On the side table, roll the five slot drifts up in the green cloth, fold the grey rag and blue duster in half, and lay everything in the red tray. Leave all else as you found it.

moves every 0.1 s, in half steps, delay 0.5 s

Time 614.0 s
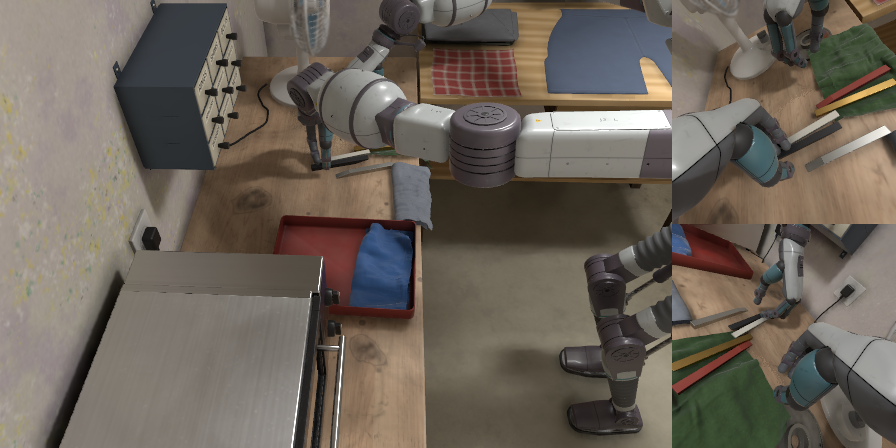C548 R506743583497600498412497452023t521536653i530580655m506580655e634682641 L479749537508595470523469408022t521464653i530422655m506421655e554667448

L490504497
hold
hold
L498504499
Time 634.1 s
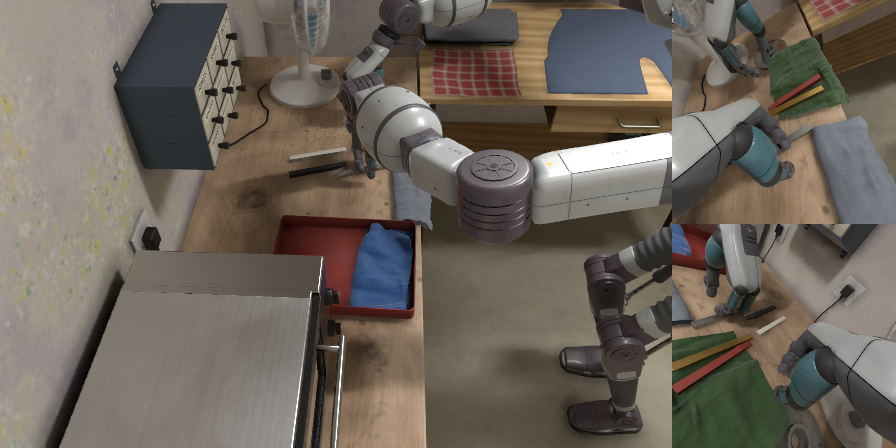C548 R506743583497600498412497452023t521536653i530580655m506580655e634683641 L508749528506595470519469407022t521464653i530421654m506422654e553668417

L496502499m500497501
L492502498
L486502496
L483502495
L479502494
L477504494
L473502493
L467502491i500499500
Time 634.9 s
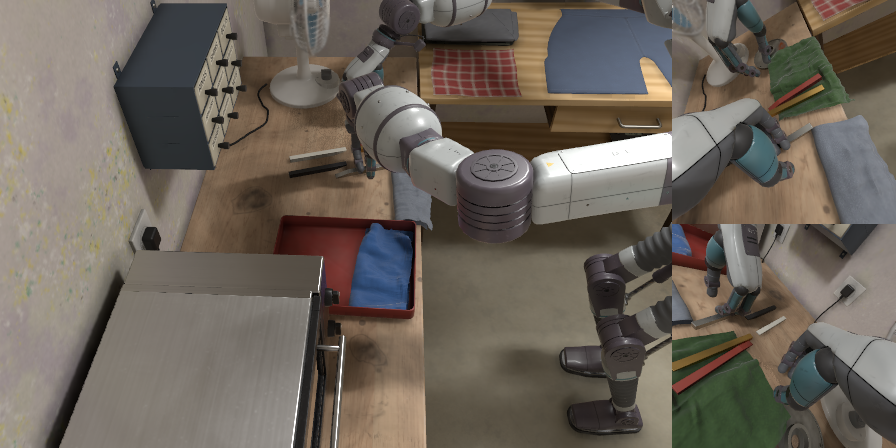C548 R506743583497600498412497452023t521536653i530580655m506580655e634683641 L508749528506595470519469407022t521464653i530421655m506421654e553668417

L465502491
L468502489
L468502489
L468502489m500501500
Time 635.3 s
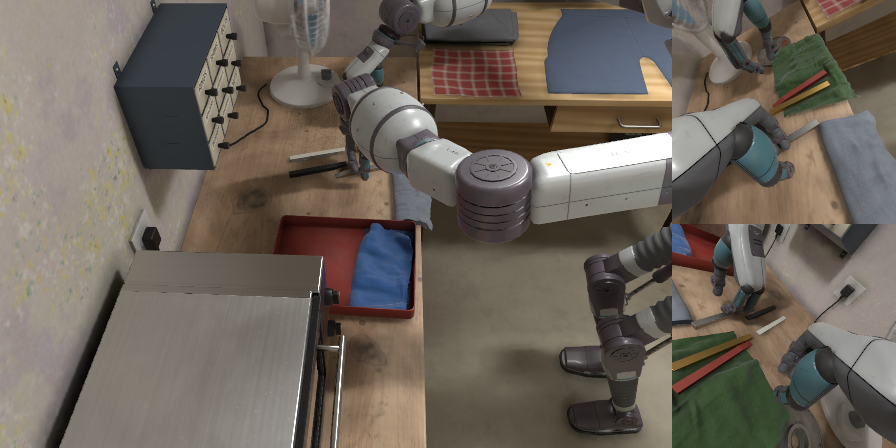C548 R506743583497600498412497452023t521536653i530580655m506580655e634683641 L504749527506595470519469407022t521464653i530421655m506421654e553669418

L468502489
L468502487
L468502487
L470502488
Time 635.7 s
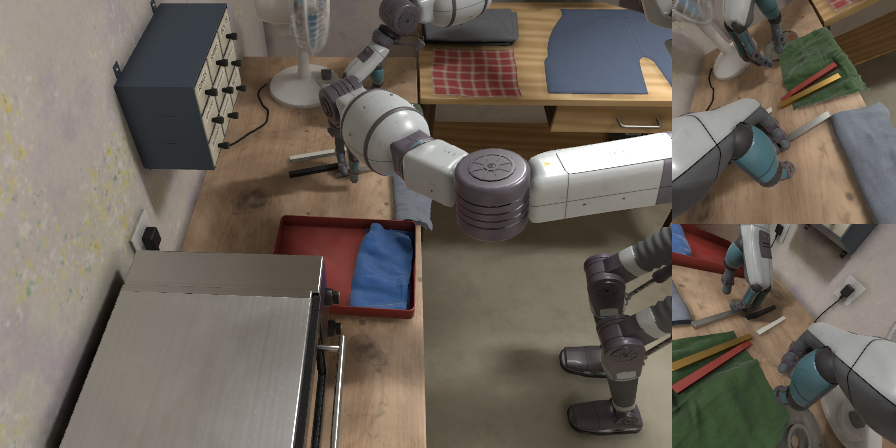C548 R506744583497600498412497452023t521536653i530580655m506580655e634683641 L496750524506595470519469407024t521464653i530421655m506419655e553671420

L470502488
L468502487
L469502485
L471504486
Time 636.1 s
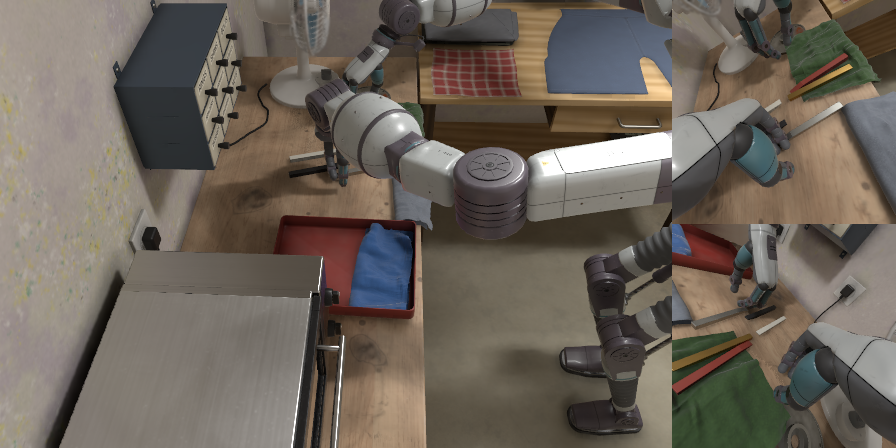C548 R506743583497600498412497452023t521536653i530580655m506580655e634683641 L490750522506595470519469407023t521464653i530420655m506420655e553672423

L470504488
L470504488
L472502488
L478504490
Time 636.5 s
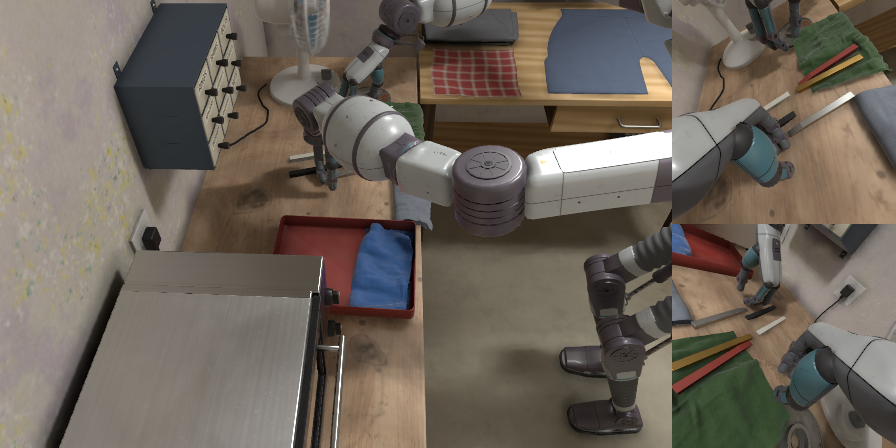C548 R506743583497600498412497452023t521536653i530580655m506580655e634683641 L483751519506595469519469407023t521464653i530420655m506420655e553673425

L485502494
L489502495
hold
hold
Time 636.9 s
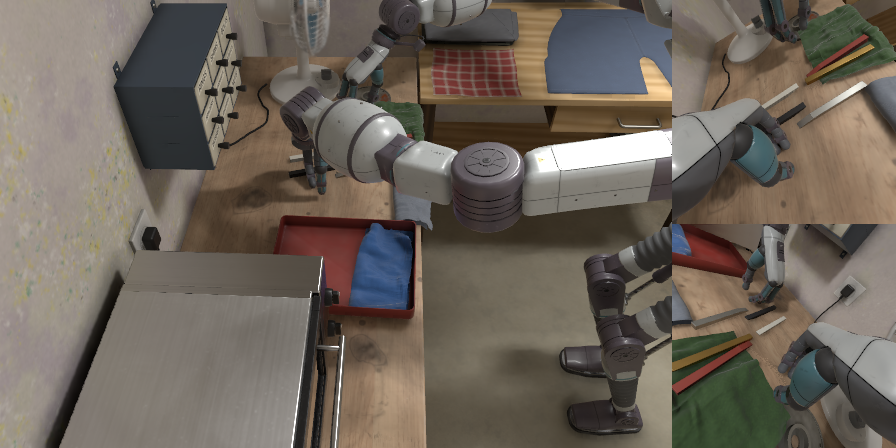C548 R506744583497600498412497452023t521536653i530580655m506580655e634683641 L477751516506595469519469407023t521464653i530420655m506420655e553674429

Li500501500
hold
Lt500502500i500498500m500499499
L504488501
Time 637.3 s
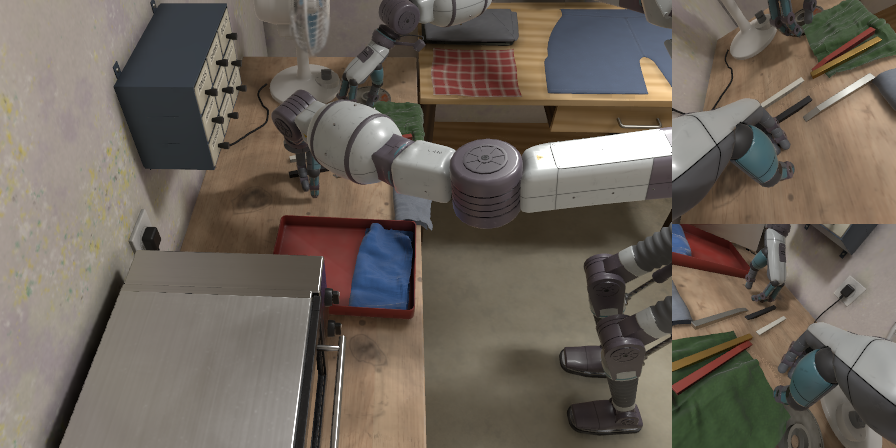C548 R506743583497600498412497452023t521536653i530580655m506580655e634683641 L474752515506595469519469407023t521464653i530420655m506420655e553675431

L510476503502500501500i500498500m500499500
L524468511506500502500
L541472517508500502500
L550484522512500501500e505496445
L555496527516498502500
L557502528516498502500
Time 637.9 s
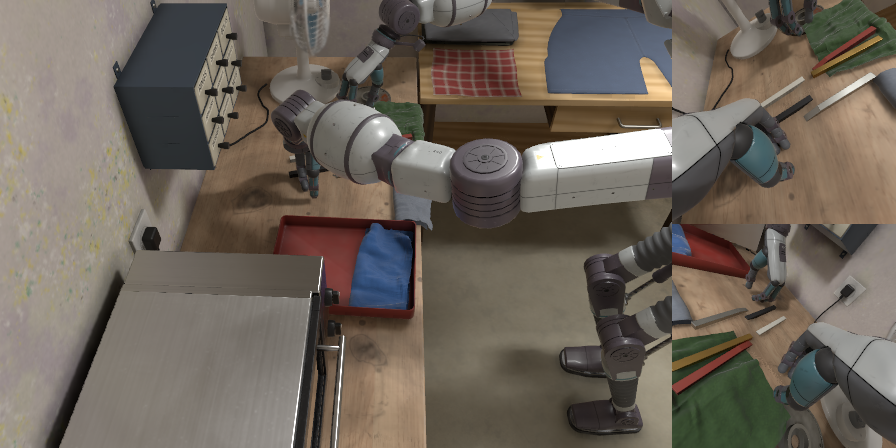C548 R506744583497600498412497452023t521536653i530580655m506580655e634683641 L474750515506595469519469407026t521465653i530419655m506419654e553673429

L559504528516500502500
L557502528518500503500
L557502528518500503500e509516459
L555502525516500502500e510514463
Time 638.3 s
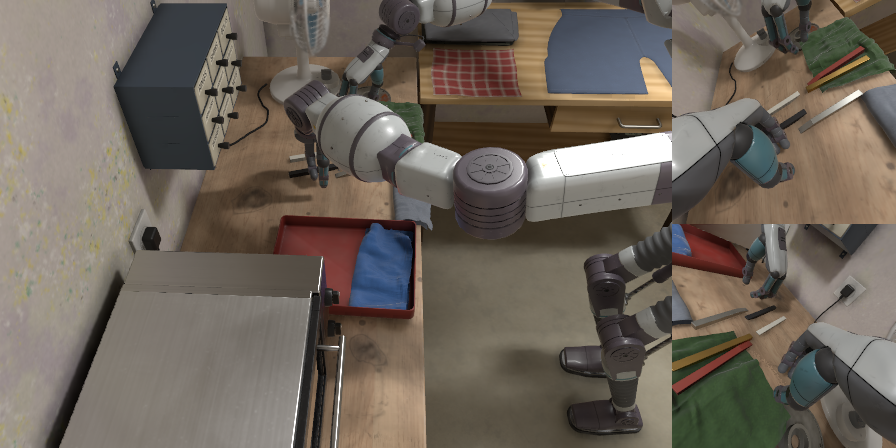C548 R506743583497600498412497452023t521536653i530580655m506580655e634682641 L482745519504597476520476405027t521465653i530419655m506419655e554673418

L555504527516500502500e508514469
L548512523514498502500
L536516518510498501500
L518520509506500500500
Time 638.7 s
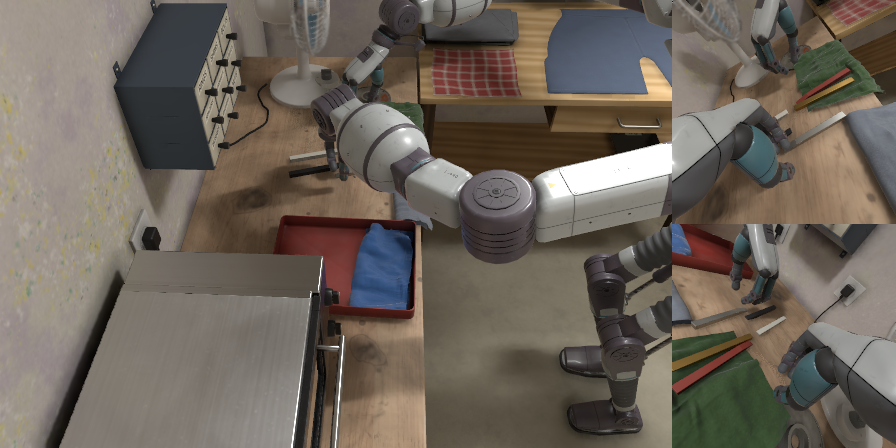C548 R506744583497600498412497452023t521536653i530580655m506580655e634682641 L495746526501599488521488403027t521465653i530419655m506419655e555676409

L505520504
L500514500
L500504500
hold
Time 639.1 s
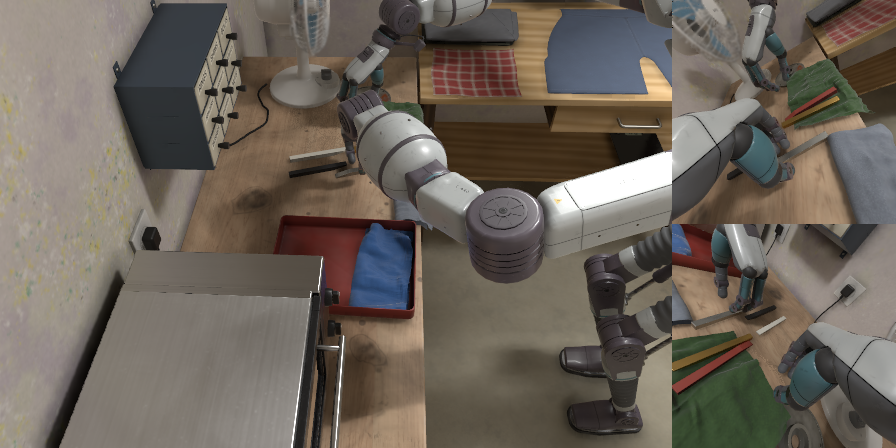C548 R506744583497600498412497452023t521536653i530580655m506580655e634683641 L505747531500600498522498402027t521465653i530419655m506419655e557679403

hold
L500502500
L500504500
L500506500
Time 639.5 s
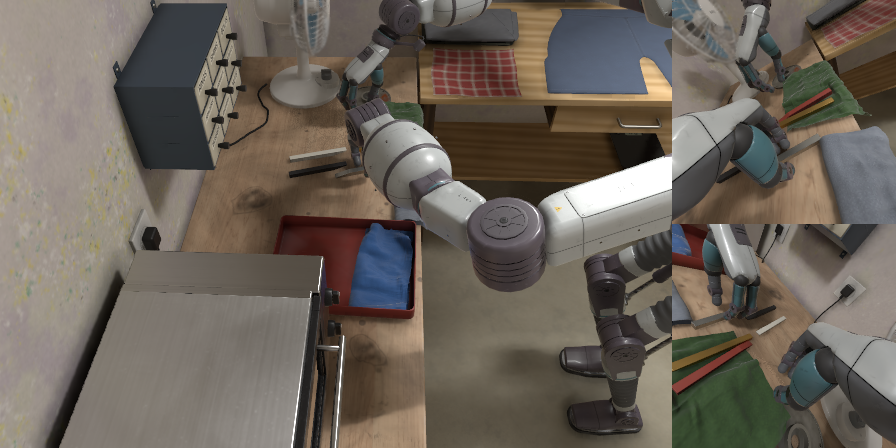C548 R506744583497600498412497452023t521536653i530580655m506580655e634682641 L507751532500600500522500402027t521465653i530419655m506419655e558682403

L500508500
L500508500
L500508500
L500508500
L500508500
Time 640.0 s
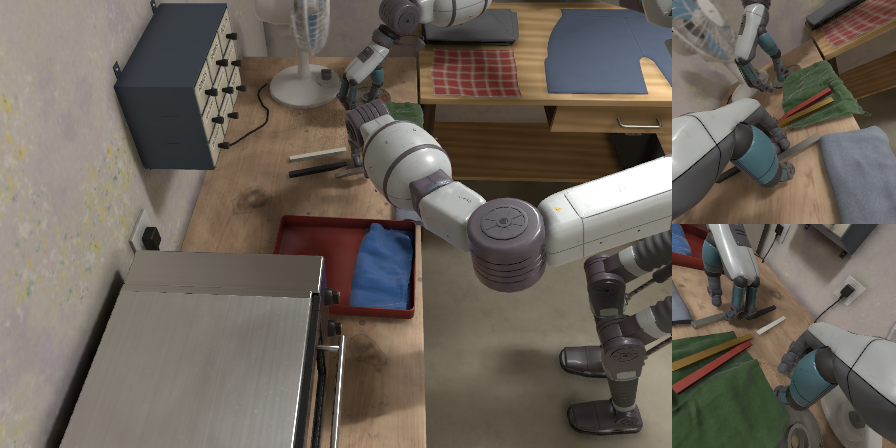C548 R506744583497600498412497452023t521536653i530580655m506580655e634682641 L507751532500600500522500402027t521465653i530419655m506419655e558682403

L500506500
L500500500
hold
hold
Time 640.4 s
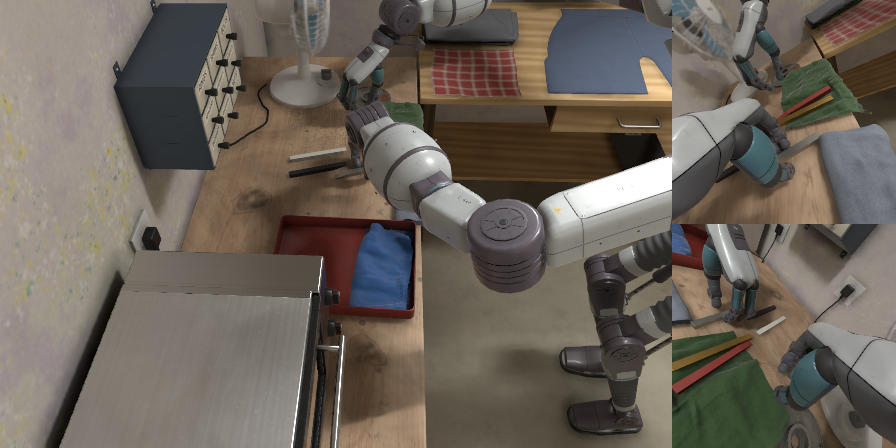C548 R506744583497600498412497452023t521536653i530580655m506580655e634682641 L507753532500600500522500402027t521465653i530419655m506419655e558683403

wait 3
Lt500498500i500502500m500502500
Lt500496500i500505500m500505500
Lt500496500m500505500
Lt500496500i500505500m500506500
Lt500497500i500505500m500506500
Lt500497500i500505500m500506500
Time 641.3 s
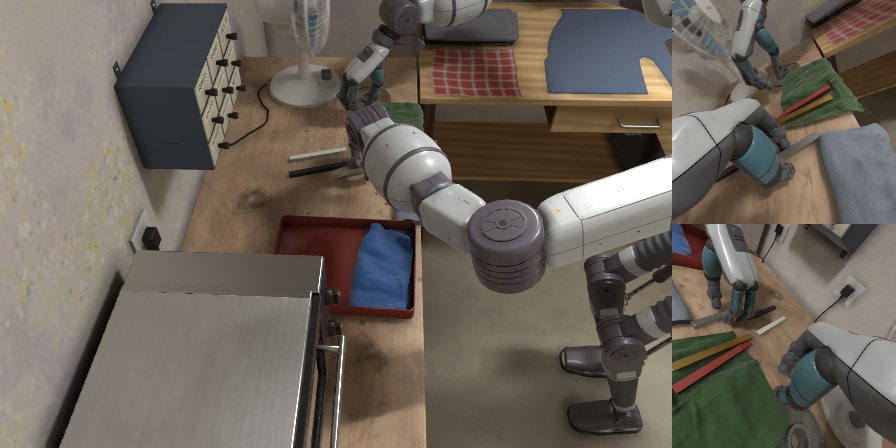C548 R506744583497600498412497452023t521536653i530580655m506580655e634682641 L507753532500600500522500402026t521465653i530419655m506419655e558683403

Lt500497501i500505500m500506500
Lt500501500i500506500m500501499
Lt500496499i500503499m500502499
Lt501489496i500506497m500503498
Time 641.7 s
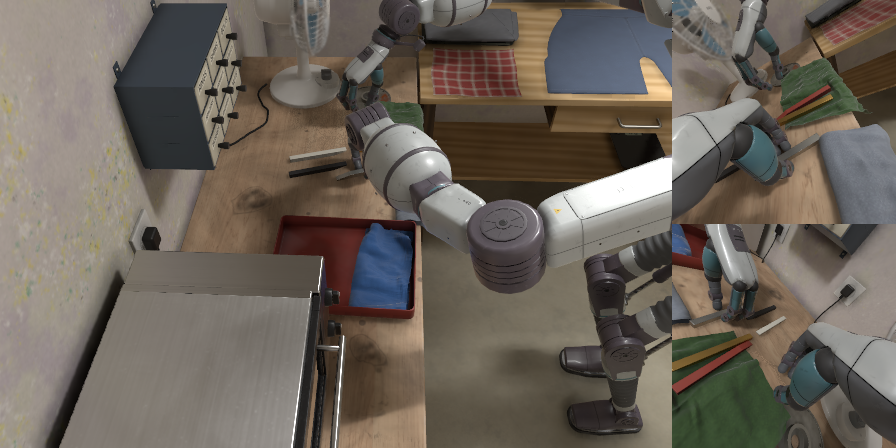C548 R506744583497600498412497452023t521536653i530580655m506580655e634682641 L507753532500600500522500402015t521460653i530425655m506426655e558683403

Lt502481494i500509496m500505498
hold
Li499511496m501506498
hold
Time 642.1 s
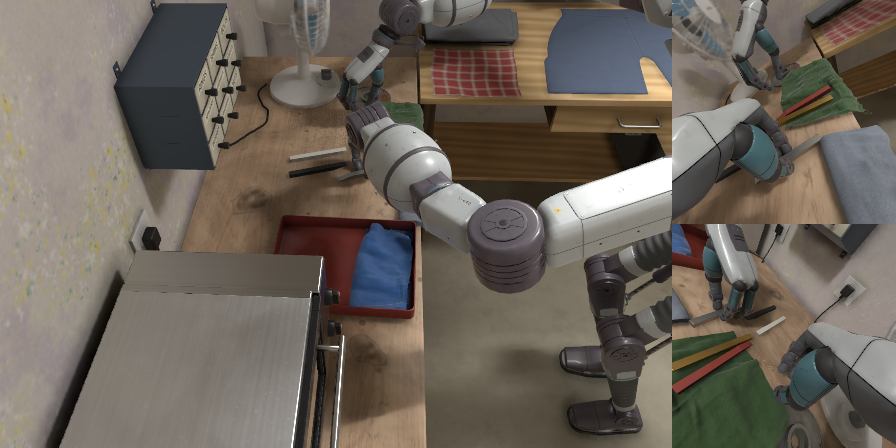C548 R506743583497600498412497452023t521536653i530580655m506580655e634682641 L507753532500600500522500402012t521461654i530429655m506429655e558683403

hold
Lt501483495
hold
hold
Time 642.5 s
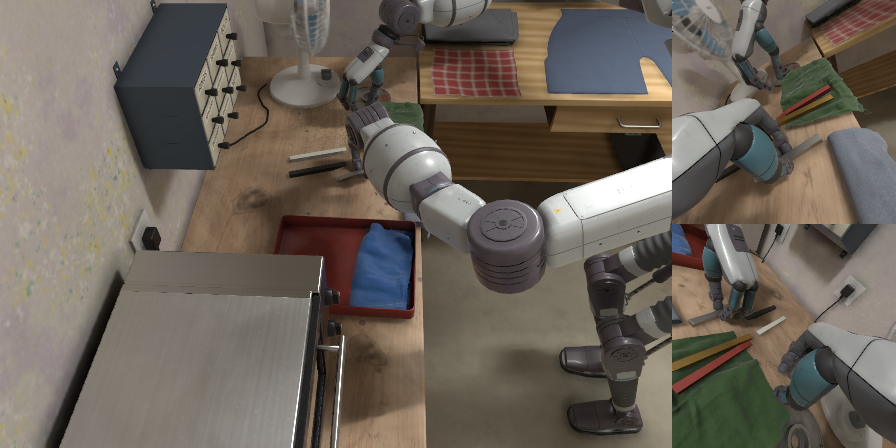C548 R506744583497600498412497452023t521536653i530580655m506580655e634682641 L507753532500600500522500402009t522459653i530429654m506430655e558683403

hold
hold
hold
hold
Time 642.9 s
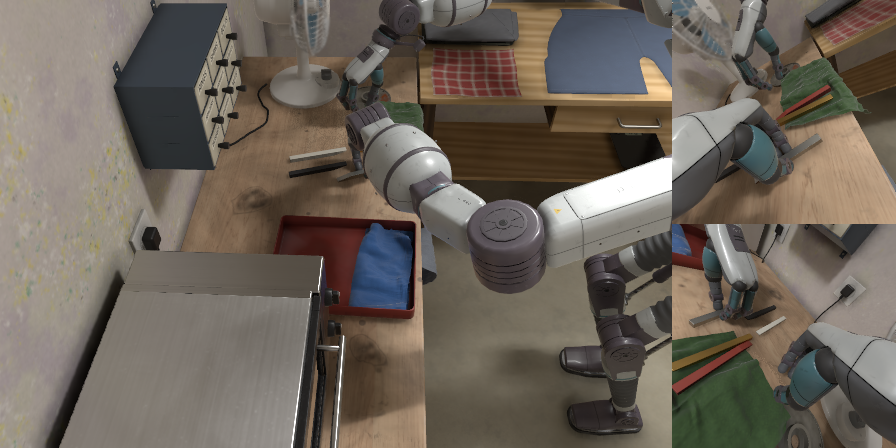C548 R506744583497600498412497452023t521536653i530580655m506580655e634682641 L507753532500600500522500402009t522459653i529429654m506430655e558683403

hold
hold
hold
L496490499
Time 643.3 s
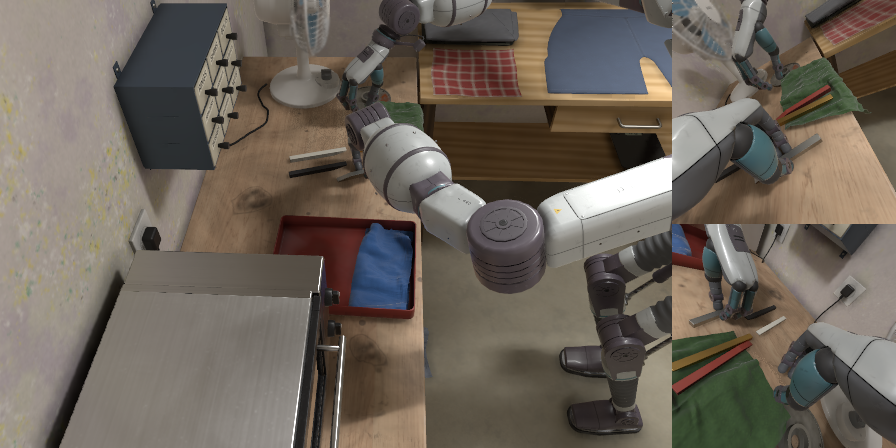C548 R506743583497600498412497452023t521536653i530580655m506580655e634682641 L507753532500600500522500402009t522459653i529429654m506430655e558683403

L493482496
L484480491500494500500
L479484486500488500500
L471488478500478500500
L465494470500470500500
L459498466500466500500
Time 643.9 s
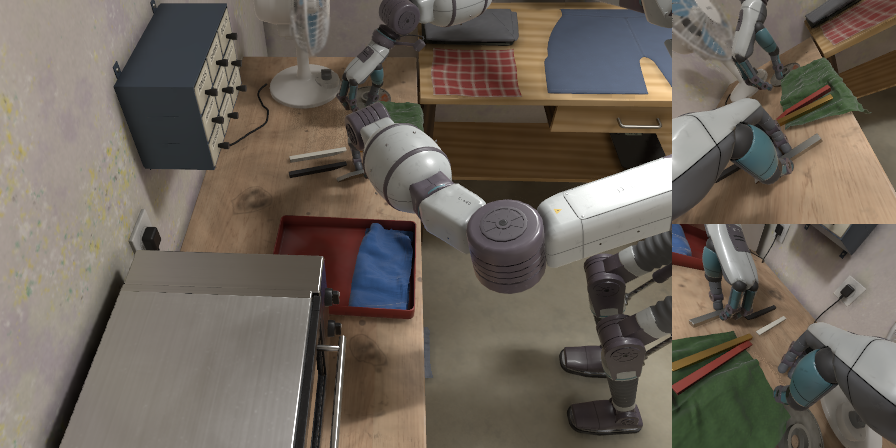C548 R506744583497600498412497452023t521536653i530580655m506580655e634682641 L506752532500600500522500402009t522459653i529429654m506430655e558682403

L461500467500466500500e503488480
L461500469499466502500e502488484
L461500469499466502500e501490488
L461500469500466500500e501494490
